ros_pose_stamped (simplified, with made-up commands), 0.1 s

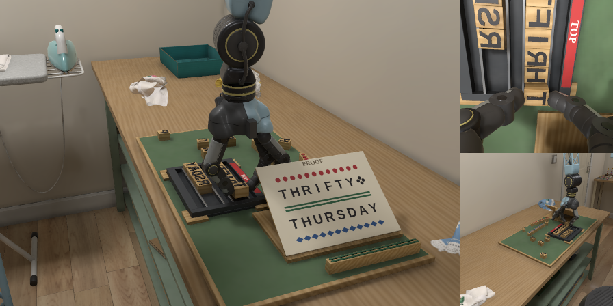R 476 153 64, 3 1 -100, 94 35 3, 26, tips 0 -26 176, 30 103 172, 0 23 178, -30 103 172. Camera 452 -630 484, 0 91 -41, 100 0 1
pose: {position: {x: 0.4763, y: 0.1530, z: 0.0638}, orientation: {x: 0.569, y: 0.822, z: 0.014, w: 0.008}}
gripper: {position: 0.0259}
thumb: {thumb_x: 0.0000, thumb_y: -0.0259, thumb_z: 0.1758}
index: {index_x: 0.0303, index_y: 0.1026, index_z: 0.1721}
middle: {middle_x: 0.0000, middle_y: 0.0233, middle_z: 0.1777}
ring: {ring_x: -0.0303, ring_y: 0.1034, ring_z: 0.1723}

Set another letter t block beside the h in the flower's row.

pose: {position: {x: 0.4763, y: 0.1542, z: 0.0566}, orientation: {x: 0.569, y: 0.822, z: 0.015, w: 0.009}}
gripper: {position: 0.0114}
thumb: {thumb_x: 0.0000, thumb_y: -0.0217, thumb_z: 0.1748}
index: {index_x: 0.0303, index_y: 0.1022, index_z: 0.1723}
middle: {middle_x: 0.0000, middle_y: 0.0176, middle_z: 0.1761}
ring: {ring_x: -0.0303, ring_y: 0.1030, ring_z: 0.1725}
